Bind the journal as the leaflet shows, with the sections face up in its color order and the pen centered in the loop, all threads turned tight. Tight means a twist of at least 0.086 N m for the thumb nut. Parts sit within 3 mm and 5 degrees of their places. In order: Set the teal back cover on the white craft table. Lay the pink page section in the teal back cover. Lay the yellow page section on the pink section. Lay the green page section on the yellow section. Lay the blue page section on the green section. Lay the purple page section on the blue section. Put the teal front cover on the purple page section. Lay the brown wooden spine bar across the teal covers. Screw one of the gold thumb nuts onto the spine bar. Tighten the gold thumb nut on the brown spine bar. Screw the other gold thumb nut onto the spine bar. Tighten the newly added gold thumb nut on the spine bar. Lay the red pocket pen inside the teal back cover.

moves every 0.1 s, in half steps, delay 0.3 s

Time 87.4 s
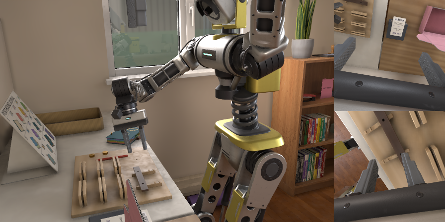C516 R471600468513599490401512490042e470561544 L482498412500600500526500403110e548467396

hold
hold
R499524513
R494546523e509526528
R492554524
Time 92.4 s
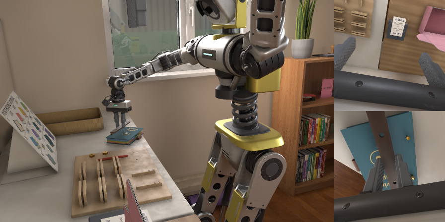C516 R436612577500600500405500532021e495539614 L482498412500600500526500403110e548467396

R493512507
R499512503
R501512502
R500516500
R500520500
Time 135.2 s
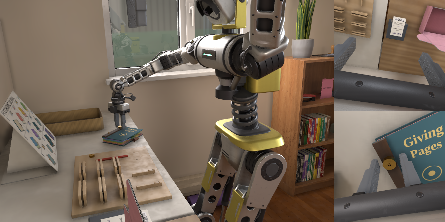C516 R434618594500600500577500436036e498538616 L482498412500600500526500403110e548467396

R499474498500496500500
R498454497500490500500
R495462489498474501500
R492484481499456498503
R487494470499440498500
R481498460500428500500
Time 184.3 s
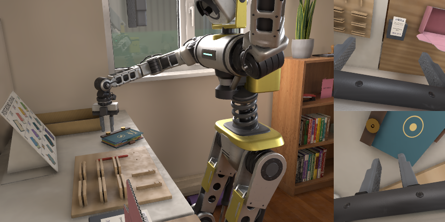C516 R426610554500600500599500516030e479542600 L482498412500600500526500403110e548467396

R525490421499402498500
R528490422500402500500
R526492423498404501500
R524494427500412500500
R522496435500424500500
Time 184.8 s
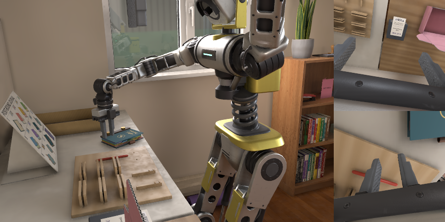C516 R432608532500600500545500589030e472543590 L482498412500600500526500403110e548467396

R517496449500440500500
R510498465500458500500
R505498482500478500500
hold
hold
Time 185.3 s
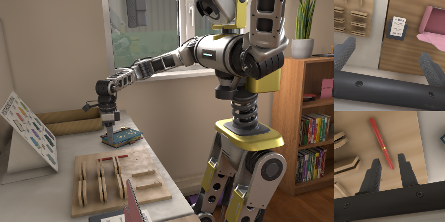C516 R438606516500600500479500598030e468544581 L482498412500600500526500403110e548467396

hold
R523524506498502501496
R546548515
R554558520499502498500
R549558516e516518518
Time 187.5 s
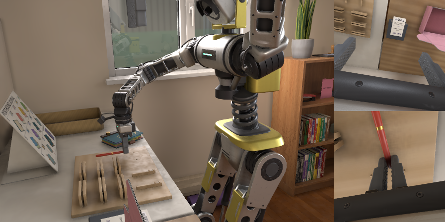C516 R451616519499600500467500594009e473547589 L482498412500600500526500403110e548467396

R525494589500482500500
R530494607500478500500
R531494613500474500500
R529494610502472499500
R525494589502474499500
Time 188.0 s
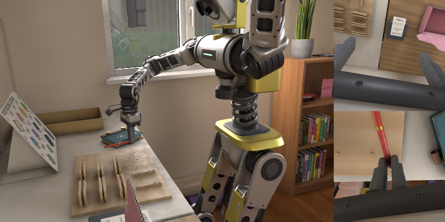C516 R456615538499600500449500586009e482541603 L482498412500600500526500403110e548467396

R518496565500478500500
R509498535
hold
R498500501502500499500
R499500498
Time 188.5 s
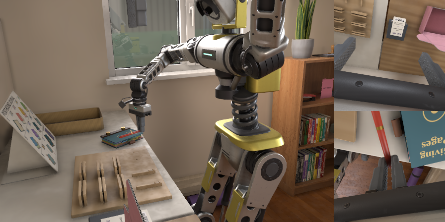C516 R464613565499600500430500571009e502529620 L482498412500600500526500403110e548467396

hold
hold
hold
R518508527500500500509
R537516552
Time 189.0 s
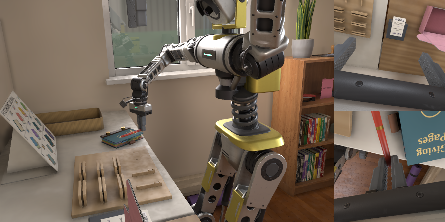C516 R464613565500600500430500571009e502529619 L482498412500600500526500403110e548467396

R545522566498500501500
R547524568
R538526559
R530530545
R517536530
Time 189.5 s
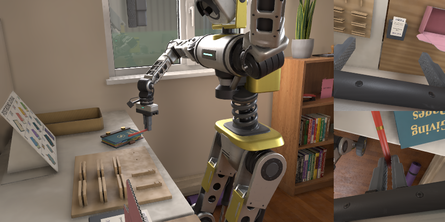C516 R473617578499600500429500571009e512523624 L482498412500600500526500403110e548467396

R505538516
R497528502
R491512494
R490502488
R487498487
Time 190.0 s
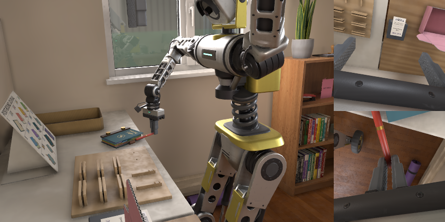C516 R477626585500600500429500571009e514522624 L482498412500600500526500403110e548467396

R487500487
R486500485
R482500483
R480500480
R480500480
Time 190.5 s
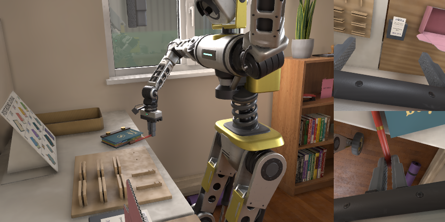C516 R474626582500600500429500571009e510525623 L482498412500600500526500403110e548467396

R481500482
R490500488
hold
hold
hold
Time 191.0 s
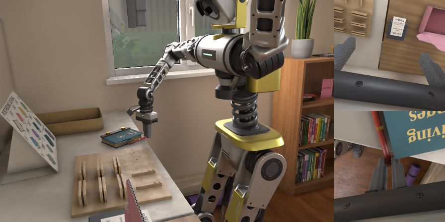C516 R469627577500600500429500571009e506529621 L482498412500600500526500403110e548467396

R500500500500498500510
R500500500500498500509
hold
hold
R508500509
R522500526500498500500
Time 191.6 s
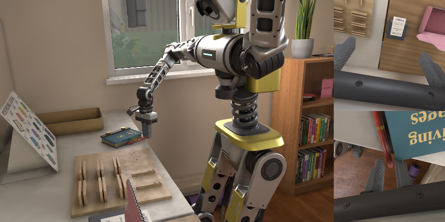C516 R469626577499600500429500570018e506529621 L482498412500600500526500403110e548467396

R531500525
R533502502
R521504484
R503502483
R495502484
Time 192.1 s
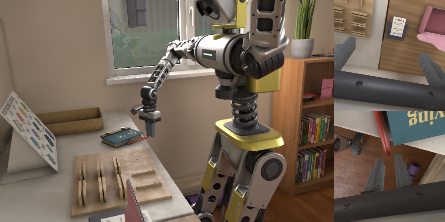C516 R475627580499600500428500570018e510526623 L482498412500600500526500403110e548467396

R488500486
R487500487
R487500487
R488498489
R488496489
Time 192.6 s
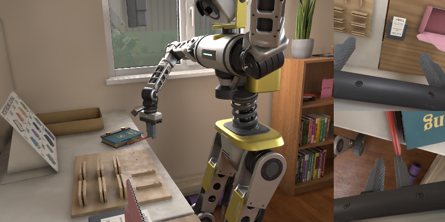C516 R473627576499600500428500570018e507528622 L482498412500600500526500403110e548467396

R488496489
R485498488
R485498488
R487498487500498500500
R492500491
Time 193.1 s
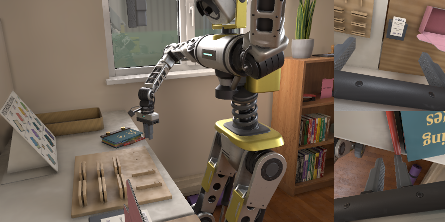C516 R470626573500600500428500570018e505530621 L482498412500600500526500403110e548467396

R497500495
R499500498
hold
hold
R502502503500504500500
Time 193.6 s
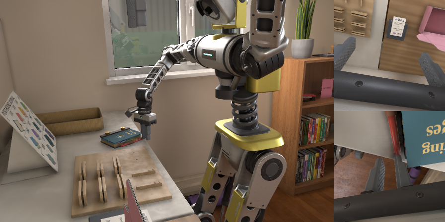C516 R468626571500600500428500569018e503531620 L482498412500600500526500403110e548467396

R503504505500506500500
R501502502
R497502495500502500500
R493500493
R493500493e490500495
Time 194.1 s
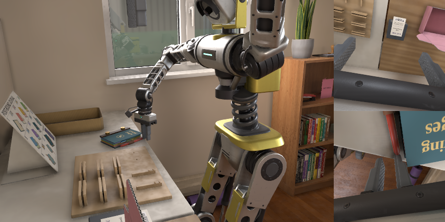C516 R468627571500600500429500571018e503531620 L482498412500600500526500403110e548467396

Re491496497
hold
hold
hold
R506482506
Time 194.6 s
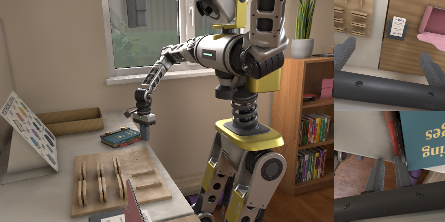C516 R467627570500600500430500571018e501531619 L482498412500600500526500403110e548468396

R512462511
R508436509
R502416503
R497404499
R495404496
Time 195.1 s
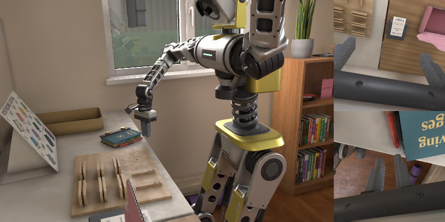C516 R469618571499600500430500571018e506527622 L482498412500600500526500403110e548468396

R498418497
R499438498501500497540
R499466498501500497540
R499490498500500500540
R499500498500500500519
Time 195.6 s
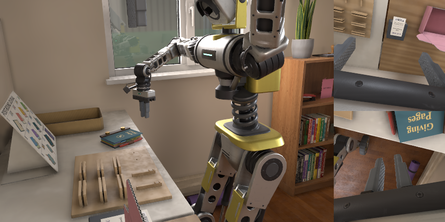C516 R468595571500600500430500571020e513521624 L482498412500600500526500403110e548468396

hold
hold
hold
hold
hold
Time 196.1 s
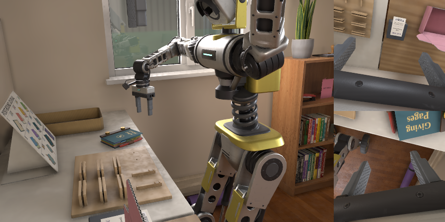C516 R468594570500600500430500571070e513521624 L482498412500600500526500403110e548468396

hold
hold
hold
hold
hold
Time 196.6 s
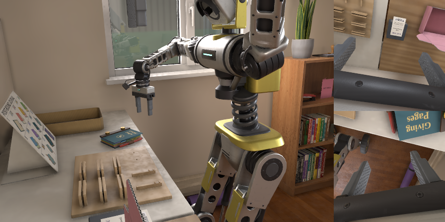C516 R468594570500600500430500571070e513521624 L482498412500600500526500403110e548468396

hold
hold
hold
hold
hold
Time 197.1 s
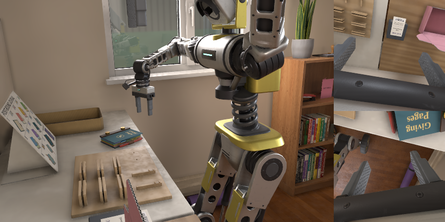C516 R468594570500600500430500571070e513521624 L482498412500600500526500403110e548468396

done
